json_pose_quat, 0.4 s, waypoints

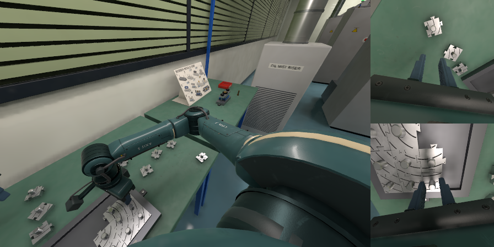R 377 -16 39, 0 0 -100, 90 44 0, 28. L 580 262 110, 0 0 -100, -64 -77 0, 28. Base. Camera 96 -56 495, 62 -52 -59, -64 -77 0
{"right": {"position": [0.377, -0.016, 0.039], "rotation": [0.001, -0.531, -0.847, 0.002], "gripper": 0.028}, "left": {"position": [0.580, 0.262, 0.110], "rotation": [0.001, 0.941, -0.338, 0.000], "gripper": 0.028}, "base": [0.000, 0.000, 0.000]}

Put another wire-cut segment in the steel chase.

{"right": {"position": [0.378, -0.019, 0.061], "rotation": [0.001, -0.524, -0.852, 0.002]}}
